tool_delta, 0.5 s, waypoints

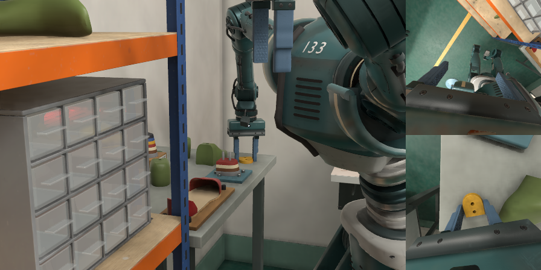R 128 448 1655, -1 100 0, -99 -1 -11, 45. L 87 60 721, 0 100 1, -11 -1 99, 110. Base. Camera 460, 0 22 98, 100 1 0

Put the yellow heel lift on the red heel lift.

R500501405499500500487 L500500500 B500500500
